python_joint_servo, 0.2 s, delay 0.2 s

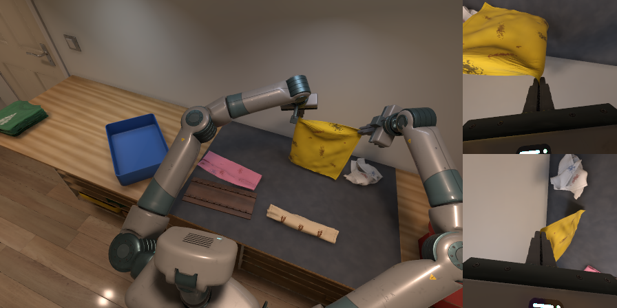R joints 125 36 -102 70 -70 66 -60, 807 -237 1210, 58 32 -75, -79 3 -61, 2. L joints 116 7 -89 59 81 -83 -106, 824 6 1176, 60 -3 -80, -28 93 -25, 3. Torso joints 571. Base. Camera -41 -122 1820, 60 30 -74, 49 -87 3
right.servo_j([2.183, 0.637, -1.786, 1.215, -1.230, 1.159, -1.054])
right.gripper.move(0.002)
left.servo_j([2.027, 0.121, -1.545, 1.024, 1.422, -1.446, -1.855])
left.gripper.move(0.003)
torso.move(0.571)
base.move(0.000, 0.000, 0.000)

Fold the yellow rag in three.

right.servo_j([2.121, 0.605, -1.787, 1.185, -1.310, 1.020, -1.072])
right.gripper.move(0.000)
left.servo_j([1.985, 0.106, -1.588, 0.928, 1.340, -1.297, -1.795])
left.gripper.move(0.000)
base.move(0.000, 0.000, -0.001)
